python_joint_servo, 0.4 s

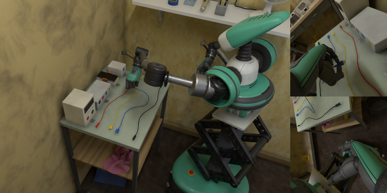R joints 12 20 -7 137 -99 112 -103, 259 -43 924, -72 64 -24, 55 32 -77, 96, tips 15 -12 123, 21 106 124, 4 106 125, -13 107 122, -28 104 102. L joints 114 42 -116 86 -97 107 -25, 533 324 876, 4 3 -100, 41 -91 -1, 2, tips 18 -34 106, 18 -58 108, 6 -44 65, -10 -42 57, -21 -41 52. Torso joints 200. Base. Camera -314 1150 1901, 48 -55 -68, -71 -70 6
right.servo_j([0.213, 0.347, -0.129, 2.392, -1.722, 1.959, -1.795])
right.gripper.move(0.096)
right.move_thumb(0.015, -0.012, 0.123)
right.move_index(0.021, 0.106, 0.124)
right.move_middle(0.004, 0.106, 0.125)
right.move_ring(-0.013, 0.107, 0.122)
right.move_little(-0.028, 0.104, 0.102)
left.servo_j([1.982, 0.735, -2.030, 1.496, -1.690, 1.864, -0.437])
left.gripper.move(0.002)
left.move_thumb(0.018, -0.034, 0.106)
left.move_index(0.018, -0.058, 0.108)
left.move_middle(0.006, -0.044, 0.065)
left.move_ring(-0.010, -0.042, 0.057)
left.move_little(-0.021, -0.041, 0.052)
torso.move(0.200)
base.move(0.000, 0.000, 0.000)

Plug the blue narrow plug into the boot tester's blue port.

right.servo_j([0.213, 0.347, -0.129, 2.391, -1.722, 1.959, -1.796])
left.servo_j([1.973, 0.926, -2.088, 1.625, -1.786, 1.803, -0.461])
left.gripper.move(0.000)
left.move_thumb(0.018, -0.037, 0.104)
left.move_index(0.019, -0.055, 0.106)
left.move_ring(-0.010, -0.043, 0.057)
